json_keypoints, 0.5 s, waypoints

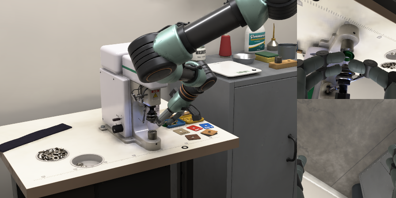R 544 -237 96, 0 0 -100, 0 100 0, 126, tips 0 -75 146, 12 74 147, -12 74 147. L 381 593 99, 28 58 -77, -93 37 -5, 6, tips 0 11 130, 12 -10 131, -12 -15 134. Camera -1071 194 646, 91 28 -30, 29 -96 -2
{"right": {"points": [544.4, -236.5, 215.8, 544.2, -309.8, 96.0, 544.1, -163.7, 95.7], "thumb": [0.0, -74.9, 145.6], "index": [11.5, 73.6, 146.7], "middle": [-11.5, 73.6, 146.7]}, "left": {"points": [347.8, 523.7, 190.9, 369.0, 598.3, 98.3, 393.5, 588.4, 99.8], "thumb": [0.0, 11.1, 129.7], "index": [11.5, -10.3, 131.2], "middle": [-11.5, -14.6, 134.1]}}

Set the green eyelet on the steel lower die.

{"right": {"points": [544.0, -236.6, 216.0, 543.9, -309.8, 96.1, 543.9, -163.7, 95.9]}, "left": {"points": [361.2, 544.0, 169.7, 385.5, 617.4, 77.4, 404.0, 609.9, 78.5], "thumb": [0.0, 7.5, 127.6], "index": [11.5, -5.9, 128.9], "middle": [-11.5, -14.9, 134.3]}}
